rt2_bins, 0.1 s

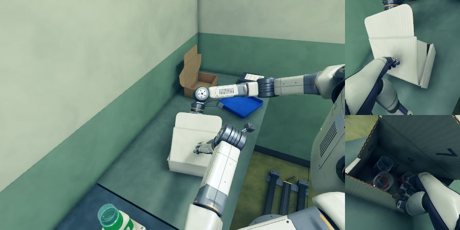R 563 -79 851, -2 13 -99, -7 99 13, 6, tips 15 38 124, 23 66 123, 6 52 124, -10 43 56, -22 42 51. L 419 47 923, -13 4 -99, -86 48 13, 96, tips 15 25 116, 21 -118 117, 4 -120 117, -12 -120 113, -28 -116 93. Base. Camera 283 508 1564, 43 -64 -64, -87 -49 -9

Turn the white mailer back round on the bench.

0 125 127 128 128 128 118 254 128 128 128 128 128 128 128 128 128 128 128 128 128 128 128 129 131 128 128 128 122 0 128 128 128 128 128 128 128 128 128 128 128 128 128 128 128 128 128 128
